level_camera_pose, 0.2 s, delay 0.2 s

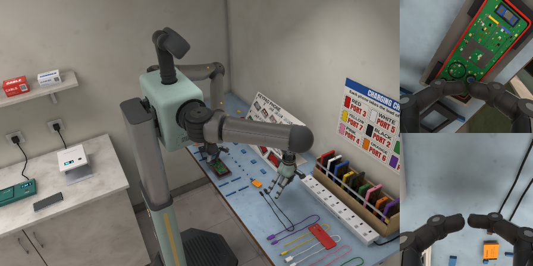R 301 1142 1089, -1 100 1, -77 0 -64, 2, tips 0 -11 129, 23 103 129, 0 9 130, -23 103 129. L -40 1182 1337, 0 100 1, -57 1 -82, 2, tips 0 11 129, 23 -103 129, 0 -9 131, -23 -98 133. Base. Camera 2066, -6 59 81, 99 10 0
R575785522499600501423500436002t500500500i500500500m500500500r500500500 L490795584500600501443501418002t500500500i500500500m500500500r500500500 B500500500

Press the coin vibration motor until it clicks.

R575785522499600501423500436003 L490798584501600501443501418003i500501501r500499499
